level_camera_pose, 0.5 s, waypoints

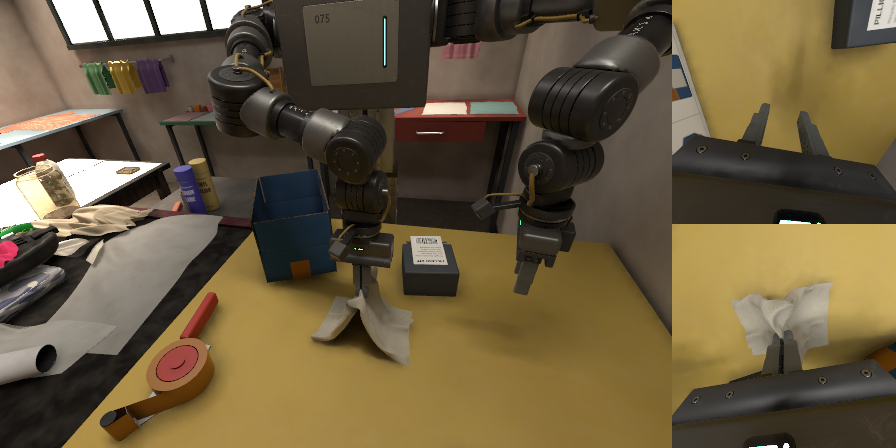R 15 451 450, -4 99 -13, -96 0 28, 3. L 287 395 400, 0 100 0, 45 0 90, 40. Base. Camera 1366, -4 54 84, 100 8 0
R504613362496599487404500528003 L572599350500600500545500590040 B500500500

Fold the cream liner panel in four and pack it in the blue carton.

R503608363496599487404499528001
